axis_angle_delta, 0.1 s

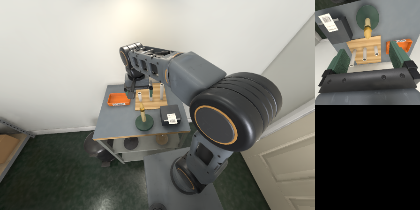R 397 163 271, 0 0 -100, 9 100 0, 94. Base. Camera 14 152 652, 61 -12 -78, -19 -98 0

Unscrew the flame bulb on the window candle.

position: -0.6 0.2 -1.5; rotation: 0.00 0.00 -1.00 5.5; gripper: 5.4
